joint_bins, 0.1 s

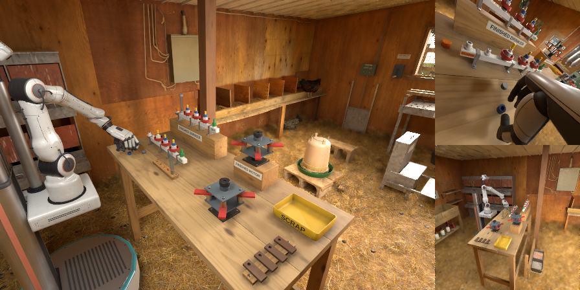R joints -42 -10 136 -67 68 91, 433 150 883, 4 -3 -100, 78 -62 5, 21, tips 24 37 155, 24 97 157, 9 61 105, -14 57 93, -31 56 84. Torso joints 402. Base. Camera 76 -1236 1522, 56 72 -41, 79 -61 0

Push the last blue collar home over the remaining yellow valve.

128 131 128 127 125 132 25 128 128 128 128 127 128 128 128 128 128 128 128 128 128 128 128 128 128 128
